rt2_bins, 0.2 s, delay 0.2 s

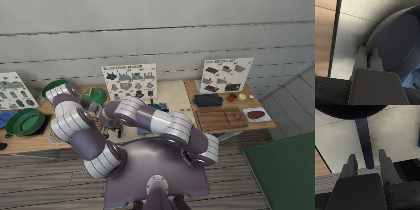R 273 250 76, 0 -1 -100, -3 -100 1, 44. L 428 328 20, 7 -46 -88, 13 -87 47, 9. Base. Camera 9 -4 805, 51 -5 -86, -10 -100 0

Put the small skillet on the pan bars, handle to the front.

0 129 128 125 128 129 127 137 128 128 128 128 128 128 255 128 128 128
